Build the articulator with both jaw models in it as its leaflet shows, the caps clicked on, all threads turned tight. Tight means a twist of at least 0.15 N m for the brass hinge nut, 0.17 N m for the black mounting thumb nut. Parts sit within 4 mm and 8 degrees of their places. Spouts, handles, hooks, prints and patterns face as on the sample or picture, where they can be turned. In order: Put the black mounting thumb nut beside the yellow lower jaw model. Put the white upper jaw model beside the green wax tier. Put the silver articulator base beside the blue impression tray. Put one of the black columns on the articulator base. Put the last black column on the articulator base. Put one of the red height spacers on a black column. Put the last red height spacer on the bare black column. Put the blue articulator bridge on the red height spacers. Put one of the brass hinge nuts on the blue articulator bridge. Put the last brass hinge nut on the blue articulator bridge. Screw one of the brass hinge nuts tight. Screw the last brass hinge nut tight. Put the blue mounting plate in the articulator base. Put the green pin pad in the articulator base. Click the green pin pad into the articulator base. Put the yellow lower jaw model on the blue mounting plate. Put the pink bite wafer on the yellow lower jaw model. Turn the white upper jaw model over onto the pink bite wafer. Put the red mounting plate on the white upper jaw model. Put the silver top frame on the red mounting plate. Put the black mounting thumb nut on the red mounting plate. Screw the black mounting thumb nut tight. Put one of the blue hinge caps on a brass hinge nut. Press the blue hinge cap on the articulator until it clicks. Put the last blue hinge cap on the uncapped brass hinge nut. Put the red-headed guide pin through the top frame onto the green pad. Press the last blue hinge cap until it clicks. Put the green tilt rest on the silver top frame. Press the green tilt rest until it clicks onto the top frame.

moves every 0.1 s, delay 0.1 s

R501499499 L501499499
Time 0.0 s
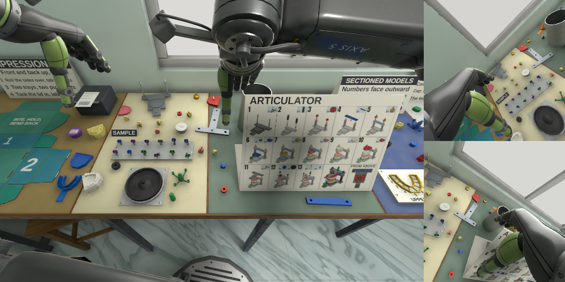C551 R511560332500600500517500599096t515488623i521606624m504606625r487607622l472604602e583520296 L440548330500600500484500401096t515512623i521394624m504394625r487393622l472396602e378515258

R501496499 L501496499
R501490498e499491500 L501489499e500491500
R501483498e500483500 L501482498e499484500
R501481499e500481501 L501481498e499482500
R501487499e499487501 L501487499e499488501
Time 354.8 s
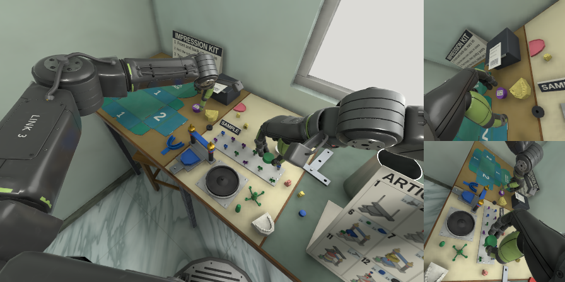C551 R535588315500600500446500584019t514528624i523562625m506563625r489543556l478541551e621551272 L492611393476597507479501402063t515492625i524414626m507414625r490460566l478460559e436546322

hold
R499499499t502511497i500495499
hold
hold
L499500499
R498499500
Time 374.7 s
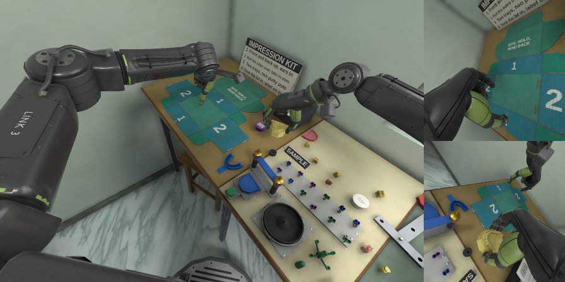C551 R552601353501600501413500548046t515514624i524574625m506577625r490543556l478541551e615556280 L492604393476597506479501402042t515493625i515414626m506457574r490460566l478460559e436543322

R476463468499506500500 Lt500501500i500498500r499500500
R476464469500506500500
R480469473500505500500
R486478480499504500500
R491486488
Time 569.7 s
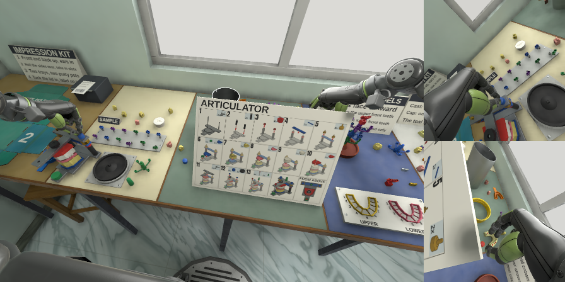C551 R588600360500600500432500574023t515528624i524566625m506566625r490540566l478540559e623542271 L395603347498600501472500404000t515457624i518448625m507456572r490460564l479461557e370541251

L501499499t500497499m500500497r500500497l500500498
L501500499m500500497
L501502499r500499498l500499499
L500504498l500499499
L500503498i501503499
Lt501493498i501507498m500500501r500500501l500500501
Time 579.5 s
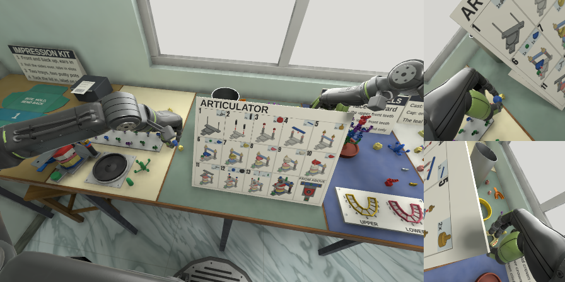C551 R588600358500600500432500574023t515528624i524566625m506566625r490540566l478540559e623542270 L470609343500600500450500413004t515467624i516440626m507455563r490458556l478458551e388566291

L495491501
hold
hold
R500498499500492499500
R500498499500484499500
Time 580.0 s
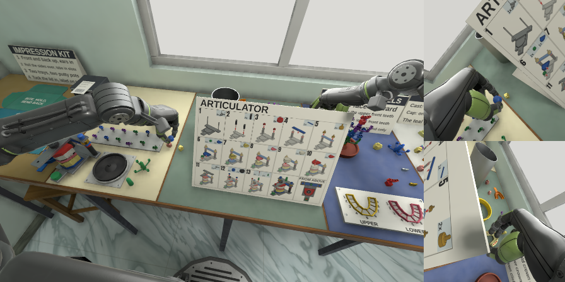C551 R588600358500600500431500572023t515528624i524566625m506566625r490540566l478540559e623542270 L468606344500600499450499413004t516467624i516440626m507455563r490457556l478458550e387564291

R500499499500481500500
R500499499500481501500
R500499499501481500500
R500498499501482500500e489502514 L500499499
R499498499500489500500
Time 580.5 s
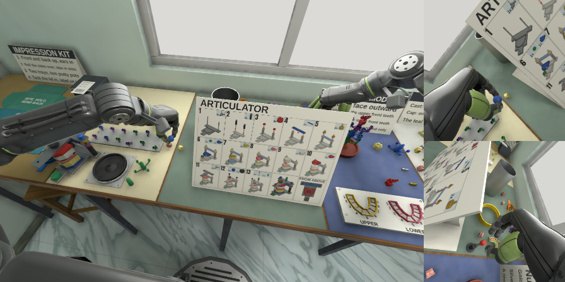C551 R588600358501600501410500544023t515528624i524566625m506566625r490540566l478540559e619546275 L468606344500600499450499413004t516467624i516440626m507455563r490457556l478458550e387564290

hold
hold
R501499498500500500500
hold
R500499499
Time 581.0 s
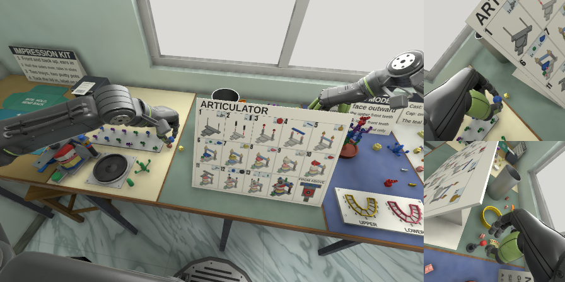C551 R588601358500600501407500538023t515528624i524566625m506566625r490540566l478540559e617546278 L468607344500600499450499413004t516467624i516440626m507455563r490457556l478458550e387565290

hold
R499503499
R500508499
R500514499
R500518499
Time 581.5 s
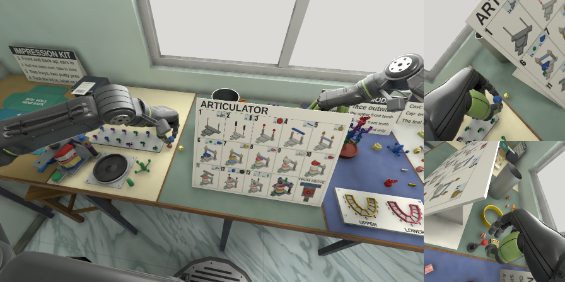C551 R588605358500600501408500538023t515528624i524566625m506566625r490540566l478540559e617548278 L468607344500600499450499413004t516467624i516440626m507455563r490457556l478458550e387564290

R499517499
R499512499
R499508499
R500503499
hold
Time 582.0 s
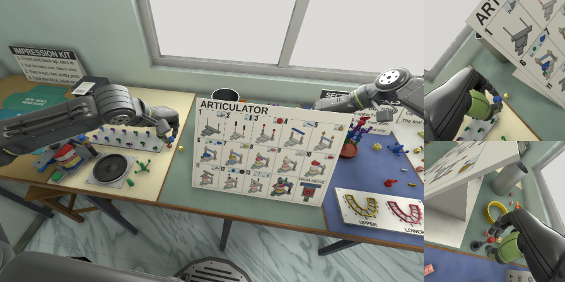C551 R588612358500600501407500538023t515528624i524566625m506566625r490540566l478540559e617552278 L468607344500600499450499413004t516467624i516440626m507455563r490457556l478458550e387564290

hold
Rt500504500i500496500m500496500
hold
Ri500496500m500496500
Rt500503500i500496500m500496500
Rt500503500i500496500m500496500
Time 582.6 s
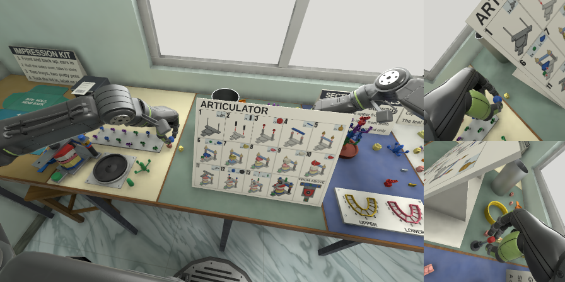C551 R588612358500600501407500538015t515531624i524561625m506562625r490540566l478540559e617552278 L468607344500600499450499413004t516467624i516440626m507455563r490457556l478458550e387564290

Ri500496500m500496500
Rt500503500i500495500m500495500
Rt500503500i500496500m500495500
Rt500501500i500495500m500495500
Ri500499500m500500499
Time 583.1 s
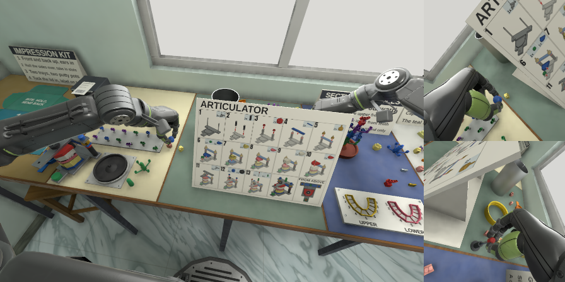C551 R588612358500600501407500538007t515534624i524556626m506556626r490540566l478540559e617552278 L468607344500600499450499413004t516467624i516440626m507455563r490457556l478458550e387564290

Rt500506498i499498499m500499499r500500499l501500499
Rt501510497i499497498m500498498r500500497l501500497
hold
Ri499495499m500496499r500500497
Ri499495499r500500497l500500498
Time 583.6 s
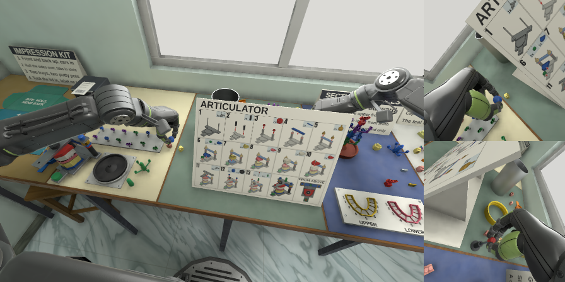C551 R588612358500600501407500538005t515535624i524556625m506556625r490540563l479540556e617552278 L468607344500600499450499413004t516467624i516440626m507455563r490457556l478458550e387564290

Rl500500498
Rm500496498r500500497l500500498
Rr500500497l500501498 L500498499
R500495498 L500492499
R500488498r500501497l500501498 L500484499
R500478499 L500474499
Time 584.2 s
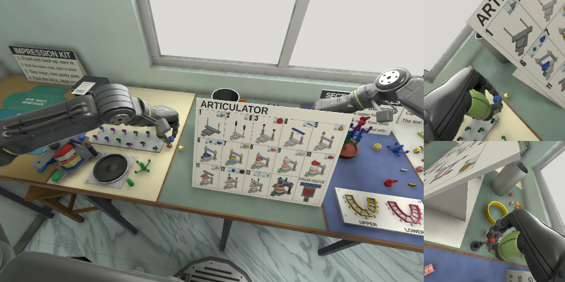C551 R588611358500600501407500538005t515535624i524555626m506556625r490540559l478541553e617551278 L468606344500600499450499413004t516467624i516440626m507455563r490457556l478458550e387564290

R499471499500501500500 L500468499
R498465497500502499500r500501499l500501499e501481498 L500471499
R496461496500504499500e503478495 L500480499
R491456493499508500500e505479490 L499490499
R488452492500511501500r499501499e506476488
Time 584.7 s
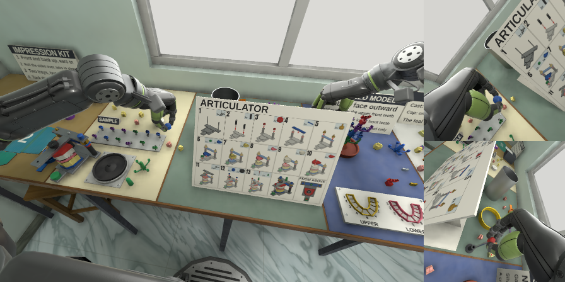C551 R588595357501600501409501541005t515535624i524555626m506556625r490541557l478542551e618542276 L468592344500600499450499413004t516467624i516440626m507455563r490457556l478458550e388560293

R486452490500512500500e505475487
R485449489500513500500e503475489 L500498499
R485449489499514500500e501475489
R484449489500514500500e499475490
R484450489500514500500e497475491
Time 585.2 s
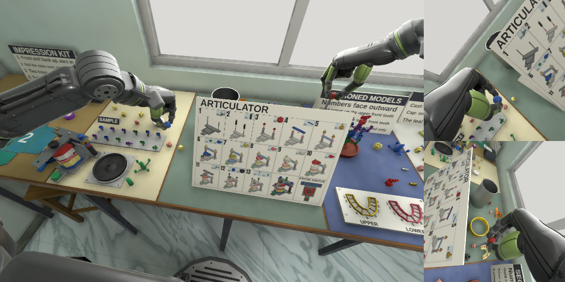C551 R579565352501600500423500563005t515535624i524555626m506556625r490542556l478542551e621526268 L468591344500600499450499413004t516467624i516440626m507455563r490457556l478458550e388559293

R484452488500514500500e495475492
R479458485500514500500e495477492
R474467482499514500500e495478491
R467480477499514500500e495480491
R460492473500514500500e495482490
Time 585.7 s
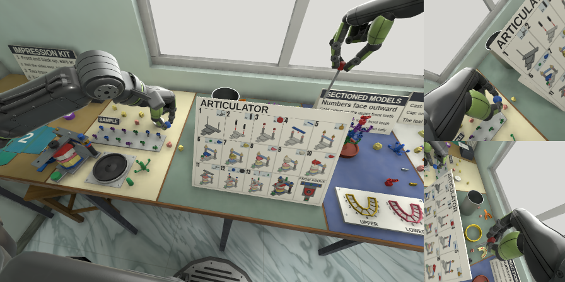C551 R568543344501600500442500582005t515535624i524555626m506556625r490542556l478542551e619513262 L468591344500600499450499413004t516467624i516440626m507455563r490457556l478458550e388559293

R458502472500514500500e494483492
R459509472500514501500e491482496
R463519475500514501500 L500499499
R467528477500514500500
R470533479499513500500
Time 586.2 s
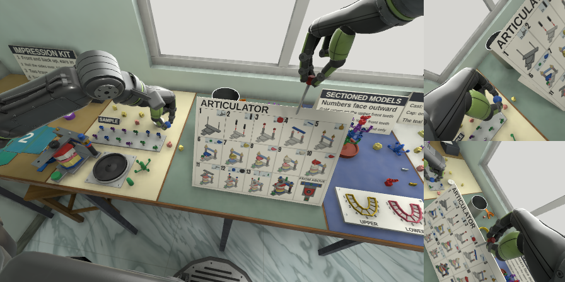C551 R548547331500600500463500593005t515535624i524555626m506556625r490542556l478542551e616506260 L468591345500600499450499413004t516467624i516440626m507455563r490457556l478458550e388559294

R473532481499512501500
R480524486500510501500
R488515490500507501500e487491506
R495506494e492494502
R499501497e498499501
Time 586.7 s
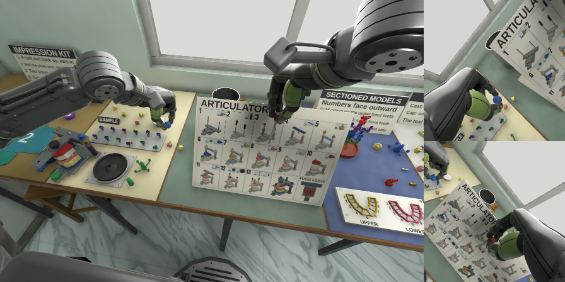C551 R535562323500600500481500598005t515535624i524555626m506556625r490542556l478542551e608500264 L468591344500600499450499413004t516467624i516440626m507455563r490457556l478458550e388559293

R501499499500500500500e500501502
hold
hold
hold
B500503500
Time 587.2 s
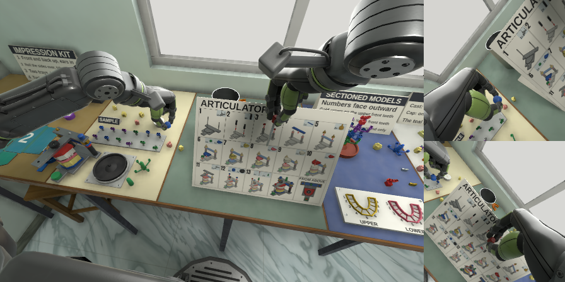C551 R535562322500600499482501598005t515535624i524555626m506556625r490542556l478542551e607500265 L468591344500600499450499413004t516467624i516440626m507455563r490457556l478458550e388559293

B499509500
B498516500
B497522500
B496528500
B495534500
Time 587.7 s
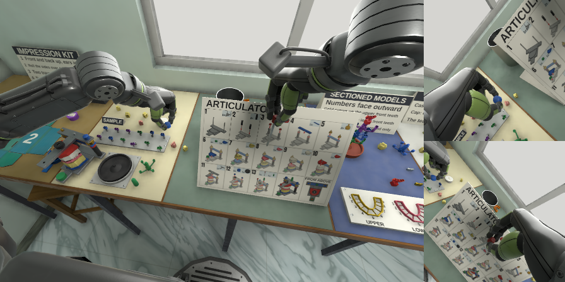C551 R534562322500600499482500598005t515535624i524555626m506556625r490542556l478542551e606500265 L468591344499600499450499413004t516467624i516440626m507455563r490457556l478458550e387559293

B495539500
B494544500
B493549500
B493552500
B493555500
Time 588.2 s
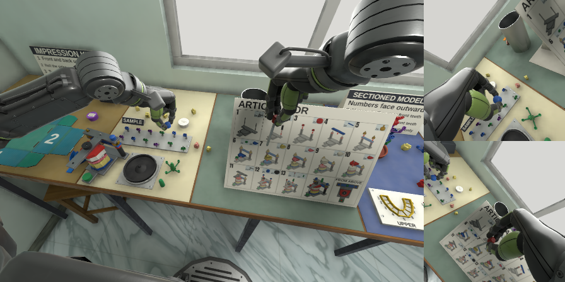C551 R535562322500600499482500598005t515535624i524555626m506556625r490542556l478542551e604500265 L468591344500600499450499413004t516467624i516440626m507455563r490457556l478458550e384559293

Rt502508498i498495498m500497499r500501500 B493558500
B492561500
B491562500
B491563500
B492563500
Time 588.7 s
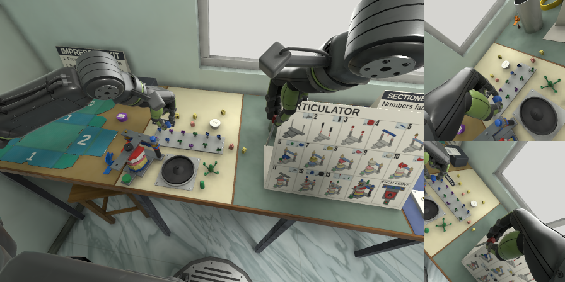C551 R535562322500600499482501598005t516535624i523555626m506556625r490543556l478542551e607500264 L468591344500600499450499413004t516467624i516440626m507455563r490457556l478458550e388559293

B492563500
B492561500
B492560500
B492558500
B493555500
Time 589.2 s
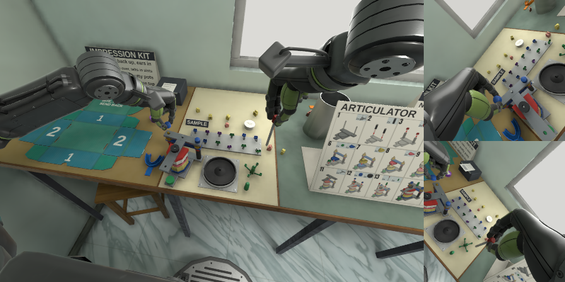C551 R535562323500600499482501598005t516535624i523555626m506556625r490543556l478542551e608500265 L468591345500600499450499413004t516467624i516440626m507455563r490457556l478458550e388559293

B493551500
B494547500
B494542500
B495538500
B496532500
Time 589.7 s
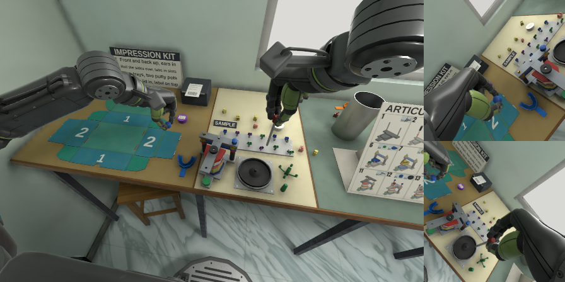C551 R535562322500600499482501598005t516535624i523555626m506556625r490543556l478542551e608500264 L469591344500600499450499413004t516467624i516440626m507455563r490457556l478458550e389560294

B497527500
Rt500507498 B497520500
B498514500
B499507500
hold
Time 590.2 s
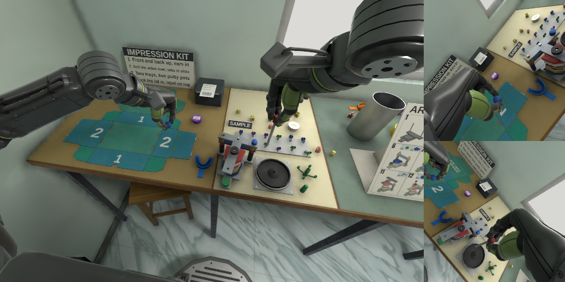C551 R535562322500600499482501598005t516535624i523555626m506556625r490543556l478542551e609500264 L469591344500600499450499413004t516467624i516440626m507455563r490457556l478458550e389560294

hold
hold
hold
hold
R497499497 L507500500500502500500
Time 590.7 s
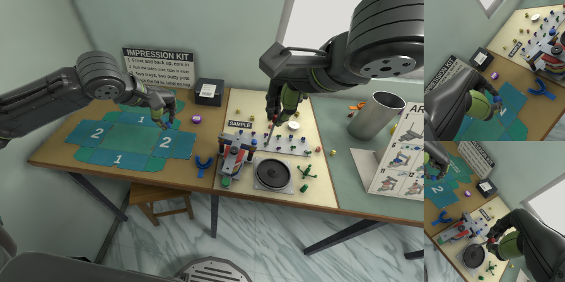C551 R535562322500600499482501598005t515535624i523555626m506556625r490543556l478542551e607500265 L468591344500600499450499413004t516467624i516440626m507455563r490457556l478458550e388559293

R496499496501499500500 L517502501500503500500
R496498496 L531504504500506500500
R496498496 L542506505500508500500
L549508506501510500500
L551509506501510500500t503488497i502511497
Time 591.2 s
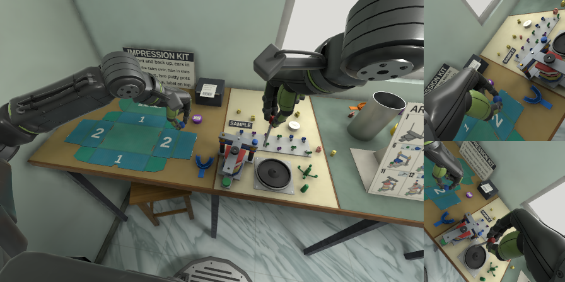C551 R533562321500600500481500598005t515535624i523555626m506556625r490543556l478542551e606499265 L481593347500600499443499418004t516467624i516440626m507455563r490457556l478458550e397563302

L550509506501510500500
L546509506501510500500
L536511504501508500500e529505513
L525513502500505499500t500488496i501513496e519505507
L512512501500502499500
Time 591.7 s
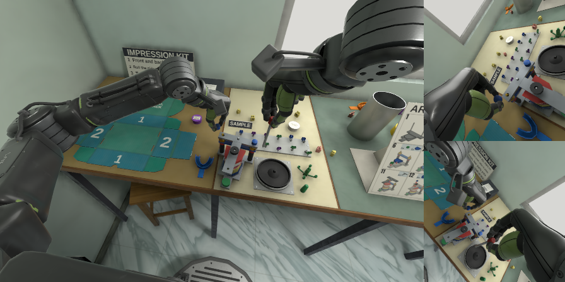C551 R532562321500600500481500598005t515535624i523555626m506556625r490543556l478542551e606499265 L505599351499600500429499430004t518466624i516439626m507455563r490457556l478458550e417567314

L503509500
L500504499
hold
hold
hold
hold
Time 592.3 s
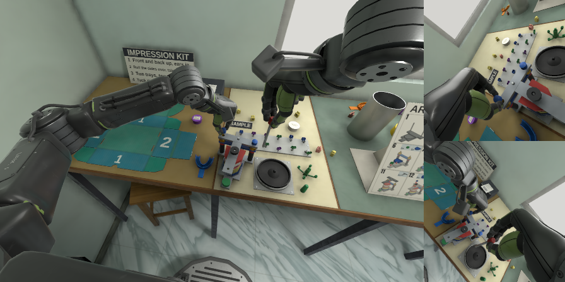C551 R532562321500600500481500598005t515535624i523555626m506556625r490543556l478542551e606499265 L509604351500600500428500431004t517466624i515439626m507455563r490457556l478458550e419569314

L499500499t499489497i502513496
L499501498
L499503498
L499503499
L499503499
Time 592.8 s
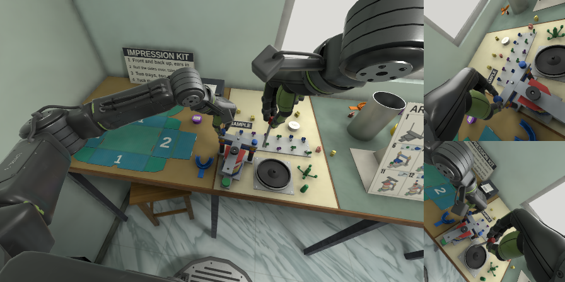C551 R532562321500600500481500598005t515535624i523555626m506556625r490543556l478542551e606499265 L509605351500600499428500431004t516466624i515439626m507455563r490457556l478458550e419570314

L500504499
L500504499
L500503499
L500502499
hold
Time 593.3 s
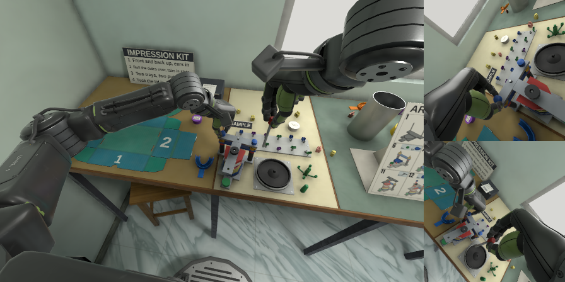C551 R532562321500600500481500598005t515535624i523555626m506556625r490543556l478542551e606499265 L508607351500600500428500431004t516466624i515439626m507455563r490457556l478458550e418571313

hold
L500499499
hold
hold
hold
Ri500496498
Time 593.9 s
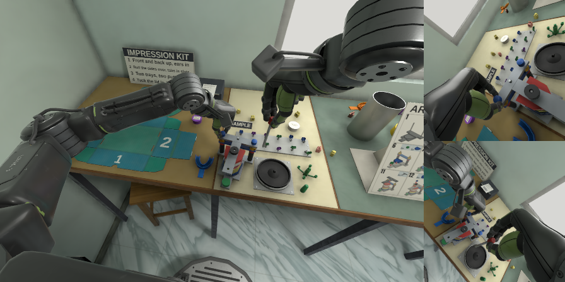C551 R532562321500600500481500598005t515535624i523555626m506556625r490543556l478542551e606499265 L508608351500600500428500431004t516466624i515439626m507455563r490457556l478458550e419571313

hold
hold
Lt500494498i501506498
Lt501500500i500501500
Lt500502500i500498500
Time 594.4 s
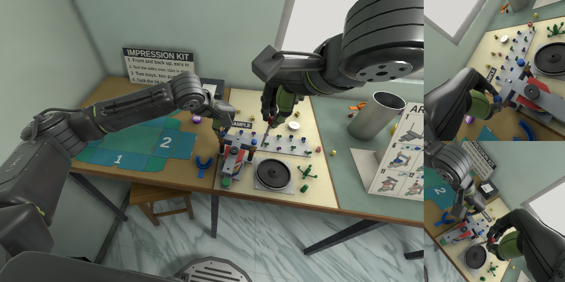C551 R532562321500600500481500598005t515535624i524555625m506556625r490543556l478542551e606499265 L509608351500600500428500431005t516467624i515439626m507455563r490457556l478458550e419571313

Lt500504500i499496500
Lt499506500i499494499m500500502r500501502l500501501
Li499496499m500502506r500503503l501502505
Lt500502500i500498500m500501504r500502506l500502504
Li500501500m500501507r500501504l501502506
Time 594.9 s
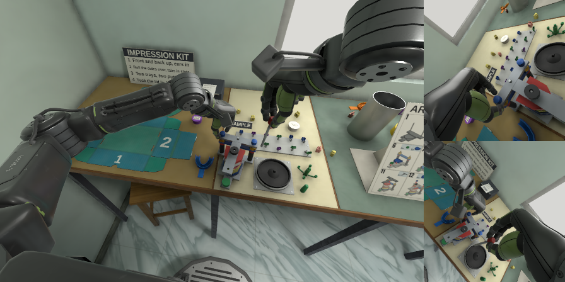C551 R532562321500600500481500598005t515535624i524555625m506556625r490543556l478542551e606499265 L509608351500600500428500431013t515473625i515433625m507456567r490459558l478460553e419571313

L500497499t500499500r500500503
L500493499m499500505r500500502l501500504
L501490499r500500502l500500502
L500490499m500500502r500500502l500500502
L500493499r500500502
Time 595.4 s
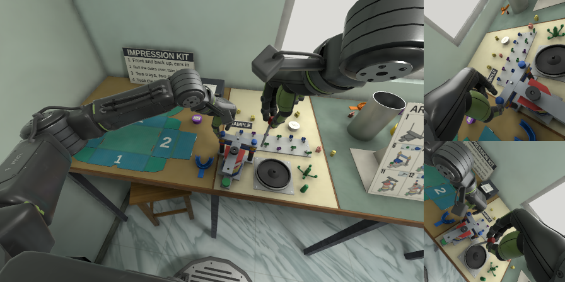C551 R532562321500600500481500598005t515535624i524555625m506556625r490543556l478542551e606499265 L509605351500600500428500431012t515472625i515434626m506456573r490460563l479461559e419570314

Lr500500502
Lr500500502
Lt500495500i501506500
Rt502507498i499497499m499496498
L500498499t500495500i501506500
Lt500495500i501506500
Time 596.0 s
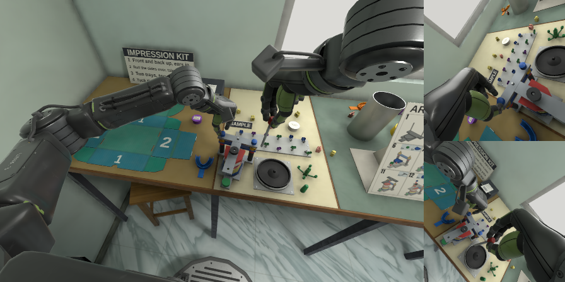C551 R532562321500600500481500598005t516535624i524555625m506555625r490543556l478542551e606499265 L509604351500600500428500431005t515468625i516439626m507457574r490460566l479461560e419570314

Lt499495500i500506500
Lt499495500i500506500
Lt500495500i501506500
Lt500495500
Lt500497499i500503499
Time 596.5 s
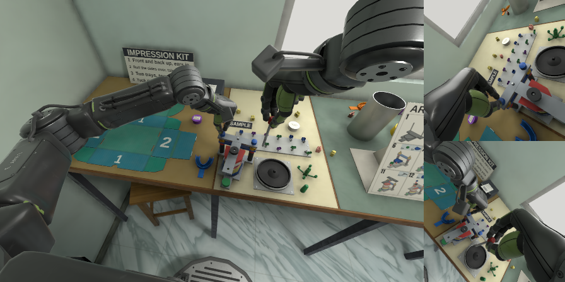C551 R532562321500600500481500598005t517535624i524555625m506555625r490543556l478542551e606499265 L509604351500600500428500431000t515461625i517447626m507457574r490460566l479461560e419570314

Rt499507498i499496499m500498499 L500499499t501490497i501510497m500500499r500500499l500500499
Lt500494498i500505498m500500497r500500497l501500497
L501499499t500495499i500502499
Lt501494498i501505498m500500497
L500500499i501505498r500499498l500499498
